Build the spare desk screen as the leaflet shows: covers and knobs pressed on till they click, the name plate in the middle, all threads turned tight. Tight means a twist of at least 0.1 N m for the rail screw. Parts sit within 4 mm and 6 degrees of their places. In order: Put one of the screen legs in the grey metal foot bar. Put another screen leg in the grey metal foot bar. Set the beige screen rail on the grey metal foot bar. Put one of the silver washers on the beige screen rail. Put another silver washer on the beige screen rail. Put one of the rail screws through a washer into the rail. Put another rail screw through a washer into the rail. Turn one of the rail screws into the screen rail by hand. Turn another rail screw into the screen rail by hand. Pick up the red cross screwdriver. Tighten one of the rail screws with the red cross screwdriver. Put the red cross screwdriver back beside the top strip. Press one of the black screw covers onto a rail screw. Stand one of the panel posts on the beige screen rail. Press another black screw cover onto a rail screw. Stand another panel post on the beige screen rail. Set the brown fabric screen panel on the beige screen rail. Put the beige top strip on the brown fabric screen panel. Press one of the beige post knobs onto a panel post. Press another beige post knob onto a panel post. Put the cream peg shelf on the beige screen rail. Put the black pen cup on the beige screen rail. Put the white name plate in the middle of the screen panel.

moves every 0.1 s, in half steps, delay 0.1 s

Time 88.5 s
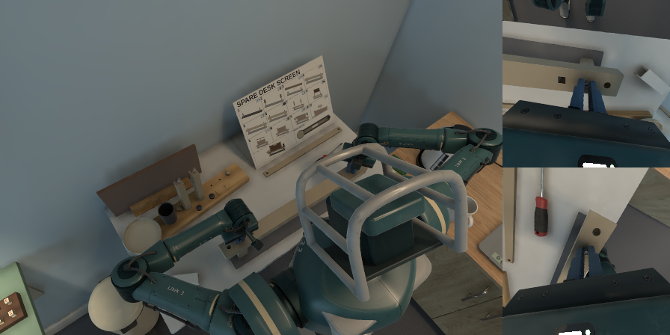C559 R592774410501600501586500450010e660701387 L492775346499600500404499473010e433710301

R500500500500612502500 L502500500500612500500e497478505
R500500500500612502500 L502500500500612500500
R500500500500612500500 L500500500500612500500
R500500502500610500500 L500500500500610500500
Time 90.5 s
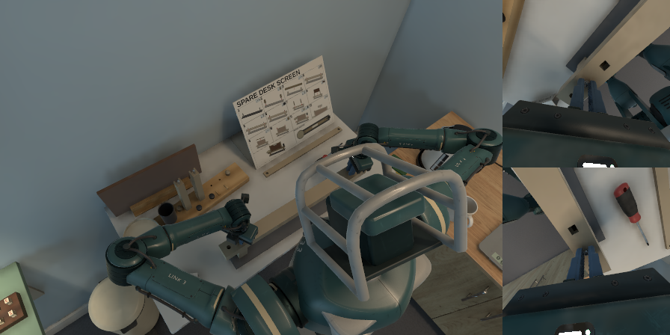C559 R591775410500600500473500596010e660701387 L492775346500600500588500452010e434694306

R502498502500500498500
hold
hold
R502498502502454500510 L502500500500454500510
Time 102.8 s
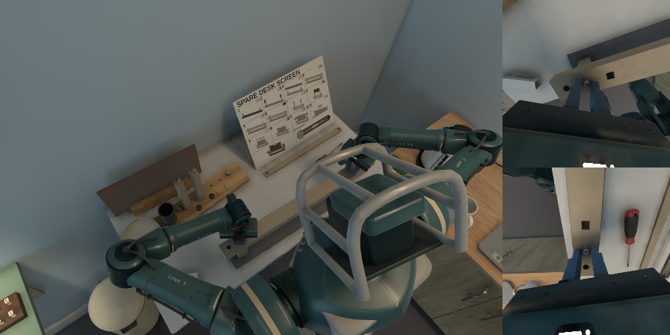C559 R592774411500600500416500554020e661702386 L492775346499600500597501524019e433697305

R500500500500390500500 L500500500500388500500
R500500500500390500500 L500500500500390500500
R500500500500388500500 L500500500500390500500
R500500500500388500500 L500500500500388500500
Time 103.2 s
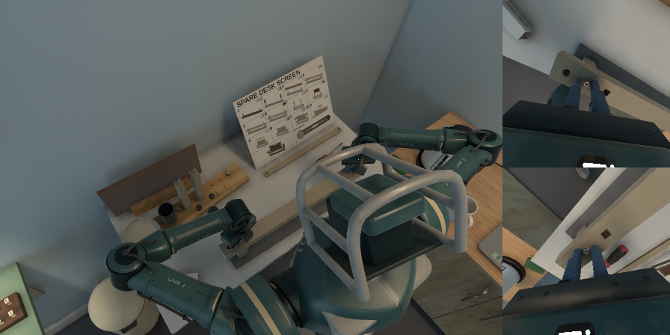C559 R592774410500600500404500474020e661702386 L492775345499600500548501588019e433700304

R500500500502390500500 L500500500500390500500e499512496
R500500500502388500500 L500500500500388500500
R500500500500388500500 L500500500500388500500
R500500500500388500500 L500500500500388500500
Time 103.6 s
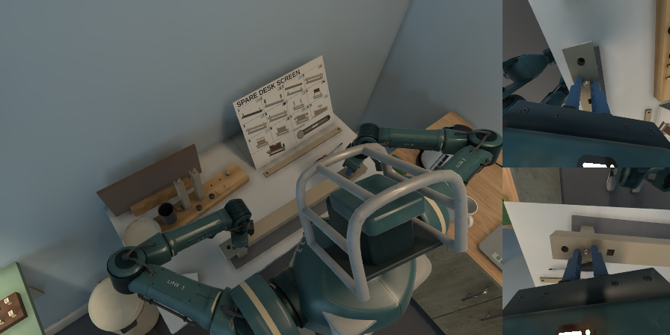C559 R592774410500600501445501417020e661702386 L492775345499600499478500598019e433702303

R500500500500388500500 L500500502502388500500
R500500500500388500500 L500500500500388500500e501514496
R500500500500388500500 L500500500500388500500
R500500500500388500500 L500500500500388500500
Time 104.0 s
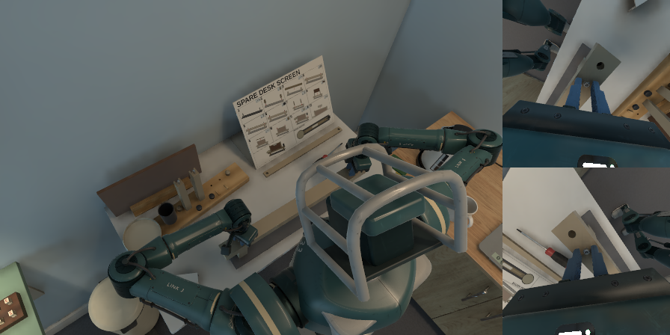C559 R592774410500600500525500403020e661702386 L492775345500600500413500549019e433706302

R500500500500388500500 L500500500500388500500
R500500500500390500500 L500500500500390500500e501512496
R500500500502388500500 L500502500500390500500
R500500500502388500500 L500500500500388500500
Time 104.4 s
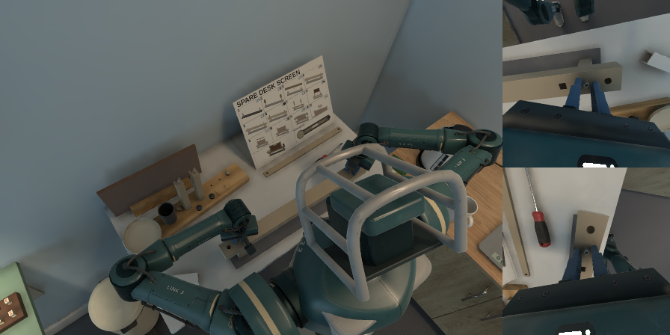C559 R592774411500600501593500462020e661702386 L492775346500600500409500460019e433710300

R500500498500388500480 L500500500500388500481
R500500500500390498500 L500500500500388500500e503514497
R502500500500404498500 L500500500500404500500
R500500502500480500500 L500500500500482500500
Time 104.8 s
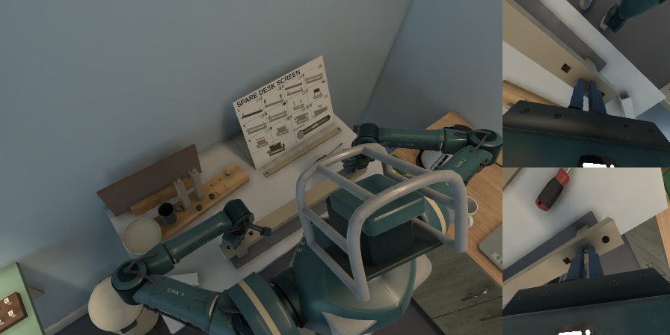C559 R592774410500600501592499540010e660702386 L492775346500600500465500406009e433714299

R500500502500564500500 L500500500500564502500
R502500502500604500500 L500500500500604502500
R502500502500612500500 L500500500500612500500
R500500502500612500500 L500500500500612500500e497478505
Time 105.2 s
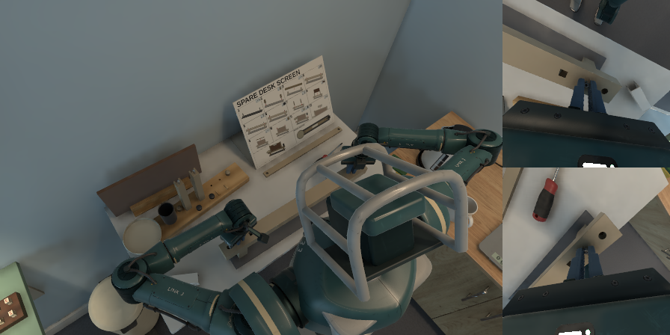C559 R592774410500600500599500490009e660702386 L492775346499600500423499436009e433712300

R500500502500614500500 L500500500500612500500
R500500502500614500500 L500500500500612500500
R500500502500612500500 L500500500500612500500
R500500502502610500500 L502500500500610500500e500478508
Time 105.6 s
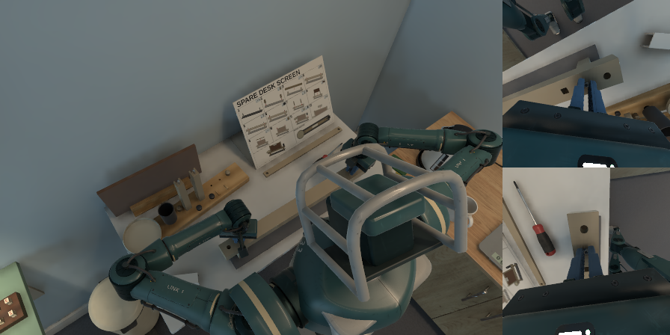C559 R592774410500600500558500419009e660702386 L492775345499600500401499514009e433708301

R500500502502610500500 L502500500500610500500
R500500502500612500500 L502500500500612500500
R500500502500612500500 L502500500500612500500
R500500502500612500500 L502500500498612500500
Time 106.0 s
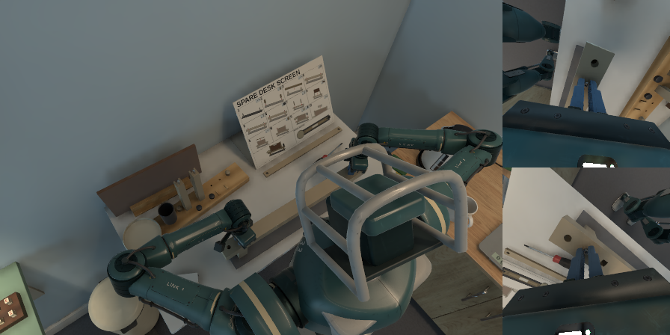C559 R592774410501600500470500405009e660702386 L492775346499600500452499588009e433704302

R500500502500612500500 L502500500498612500500e500478508
R500500502502610500500 L502500498500610500500
R500500502502612500500 L502500498500612500500
R500500502500612500500 L502500498500612500500
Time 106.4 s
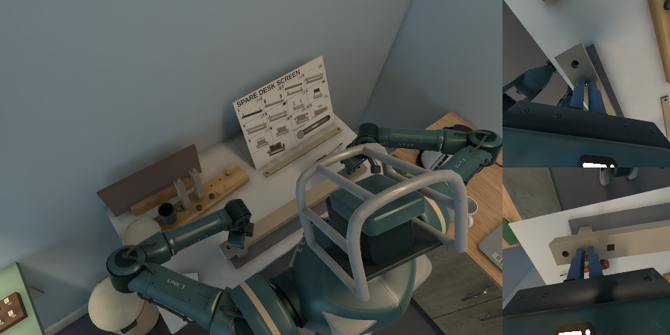C559 R592774410500600500409500458009e661702386 L492775346499600500532500595009e433700304

R502500502500612500500 L502500498498612500500
R502500502500612500500 L502500498498612500500e501480506
R502500502500612500500 L502500498498612500500
R502500502500612500500 L500500498498612500500
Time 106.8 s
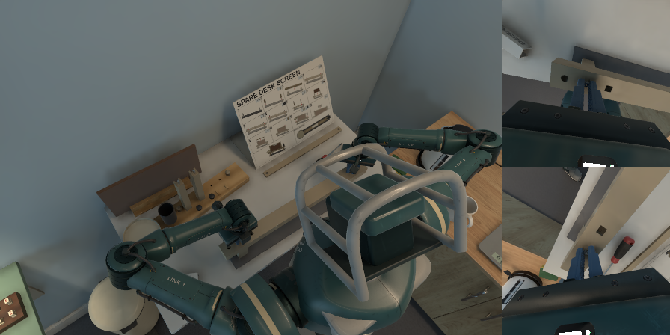C559 R592774410500600500408500539009e661702386 L492775346499600500592501540009e433697305

R502500502502612500500 L500500498500612500500
R502500502500612498500 L500500498500612500500
R502500502500604498500 L500500498500604500500e505480507
R502500502500564500500 L500500498498564502500
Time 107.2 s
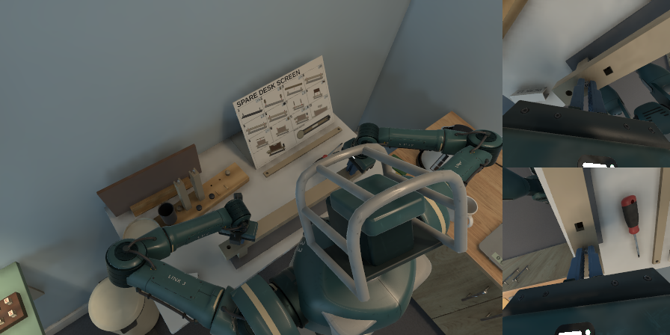C559 R592775410500600500465500594009e661702386 L492775346500600500592500461009e434693306

R502500502500524500500 L500500498498524502500
hold
hold
R502500502502456500510 L500500498500500500500
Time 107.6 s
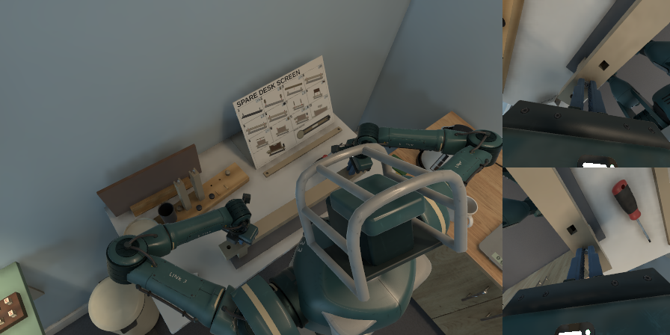C559 R592775410500600500476500597009e661702386 L492775346499600500587501451009e434693307

R502500502502414500500
R500500498500400498500
R500500498500398498500
R500500498500398500500
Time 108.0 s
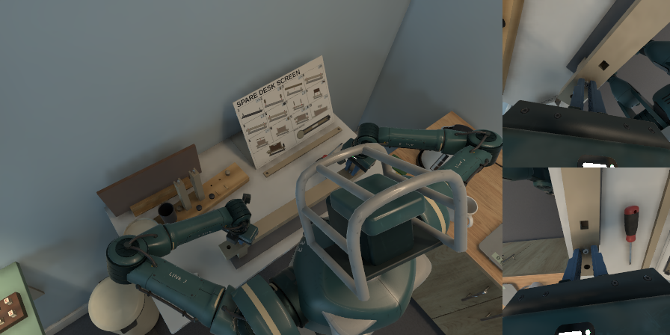C559 R592774411501600500420500560019e661702386 L492775346499600500587501451009e434693307

R500500500500398500500
R500500500500400500500
R500500500500400500500
R500500500500400500500
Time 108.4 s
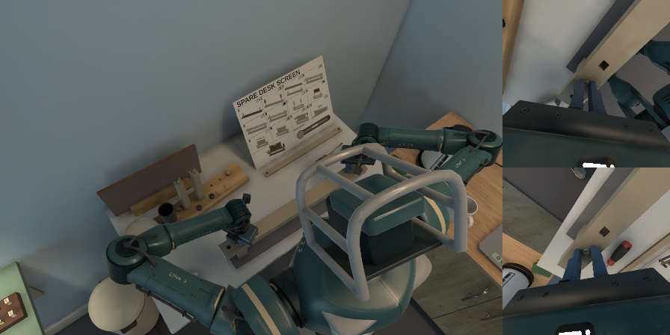C559 R592775411501600500401501488019e661702386 L492775346499600500587501451009e434693307

R500500498500398500500
R498500498500398500500
R498498500500398500481
R500498500500398500500
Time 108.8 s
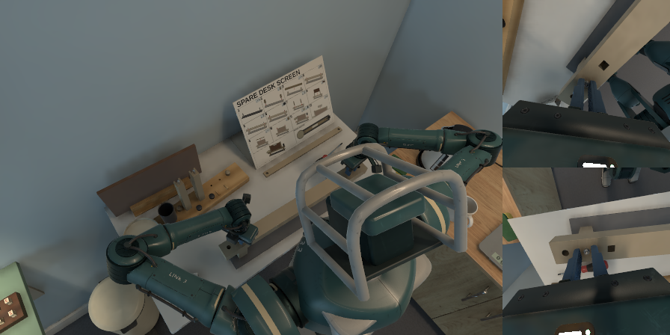C559 R592775410501600500429501429018e660702386 L492775346499600500587501450009e434693307

R500500500500412500500
R502500500500484500500
R502500500500558500500
R502500500500596500500
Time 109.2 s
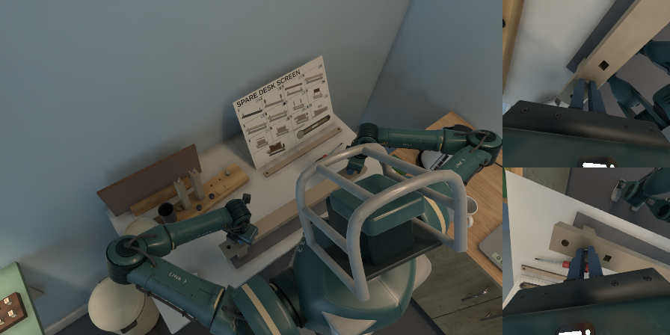C559 R591774410500600500456500410009e660703386 L492775346499600500587501450009e434693307

R502500500500602500500
R502500500500602500500
R502500500500602500500
R502500500500602500500
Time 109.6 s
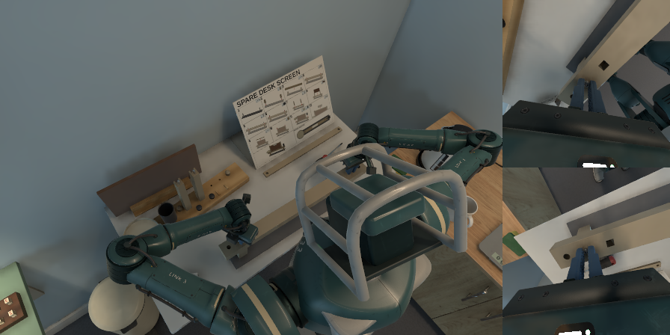C559 R592774410500600500404500473009e661702386 L492775346499600500587501450009e434693307

R502500500500602500500
R500500500500602500500
R500500500500602500500
R500500500500602500500
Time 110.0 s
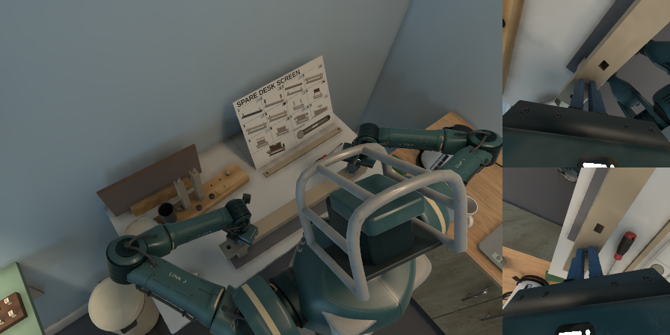C559 R592774411500600501408500539009e661702386 L492775346499600500587501450009e434693307

R500500500500602500500
R500500500500602500500
R500500500500594500500
R498500500500560500500
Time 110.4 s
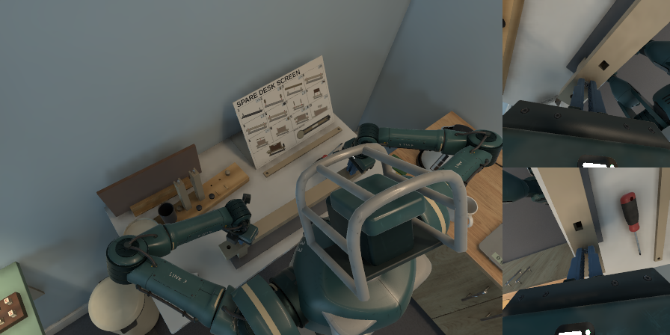C559 R592775410501600500467500594009e661702386 L492775346499600500587501451009e434693307

hold
R498500502500504502500
hold
hold
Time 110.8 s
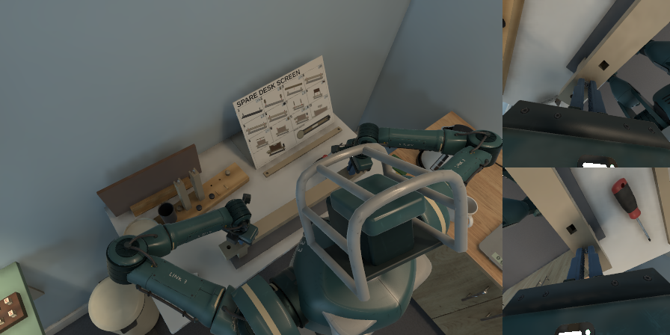C559 R592775410501600500476500597009e661703386 L492775346499600500587501451009e434693307

R498500502500500500515 L500500498500498500515
hold
hold
hold
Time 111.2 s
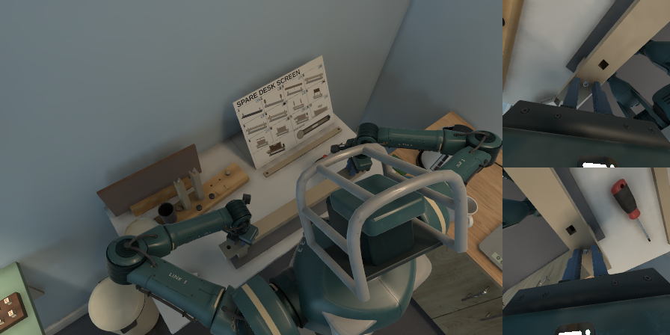C559 R591774411501600500476500597024e660703386 L492775345499600500587501451024e434693306

R502498498 L500496500
R502486498 L500486500
R496476499 L500472502
R475470501500496502500e490516510 L498466502
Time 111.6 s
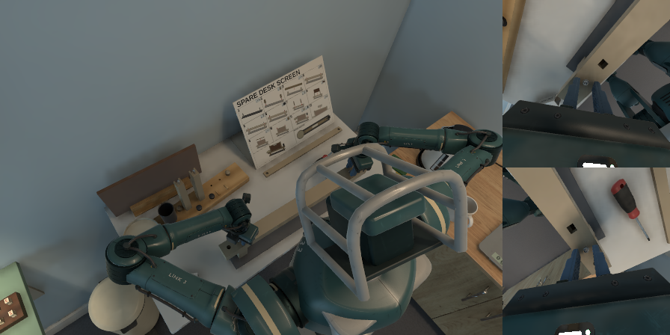C559 R592772410501600500476500597024e661702386 L492773346499600500587501451024e434692306

R449470499499490504528e472552522 L498470502
R423484497497486503500 L500482502
R407502495497484503500
R398510497497482505500
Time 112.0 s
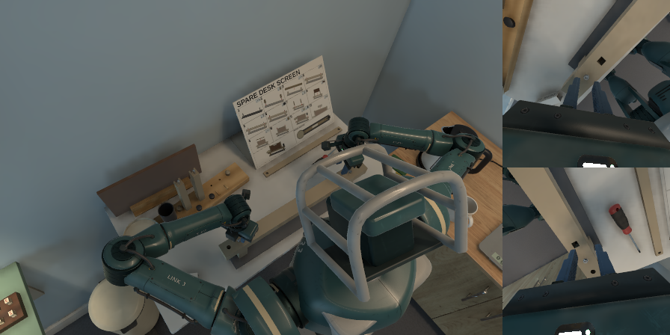C559 R579768410498600498469501595039e655713391 L492767346499600500587501451024e434689305

R396514497497482505500
R398518495499482506500
R398522495499482506500
R400526496499482506500
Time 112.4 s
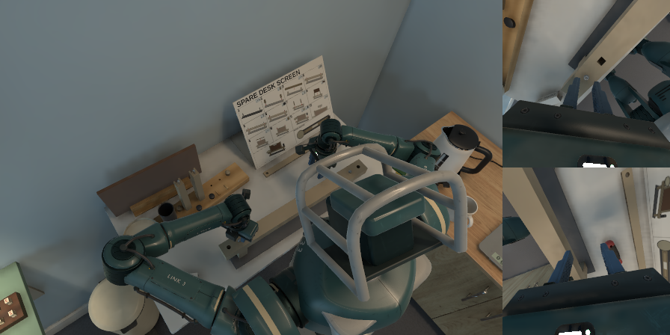C559 R557771409495600496456501590052e635731398 L492767346499600500587501451024e434689305

R400530496499482506500
R400534496497482505500
R402534496496482507500
R402536496498482508500
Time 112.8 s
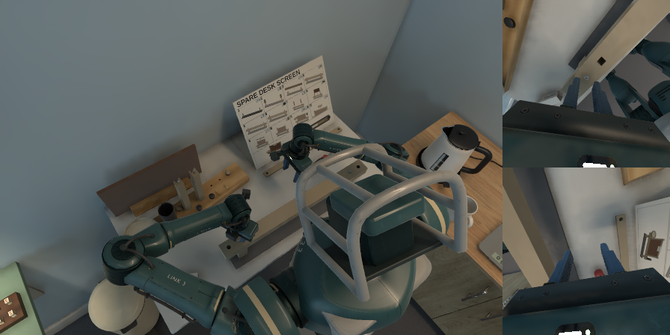C559 R535778408492599492444502583052e614740401 L492768346499600500587501451024e434689305

R407536495499484506500
R411534496499484506500
R418530498499486506500
R439522498499490506500
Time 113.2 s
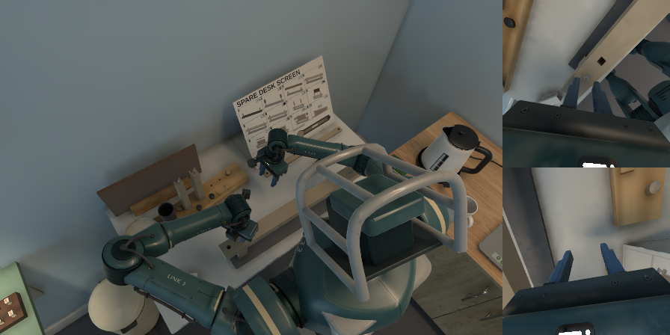C559 R513787408489599489433501574052e592743400 L492768346499600500587501451024e434689305

R463514500499494504500
R484506500
hold
hold
